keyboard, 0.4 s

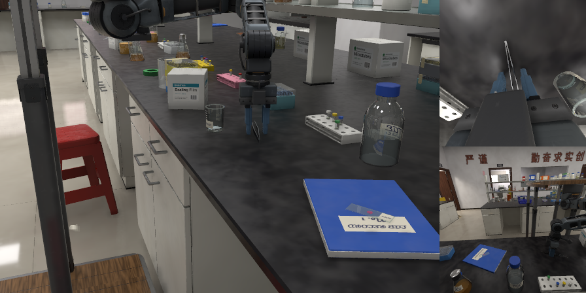R 100 359 1131, 1 100 -1, -100 1 -3, 34. Camera 375, 0 34 94, 100 0 0

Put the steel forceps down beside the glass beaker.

> r53 s1 z40
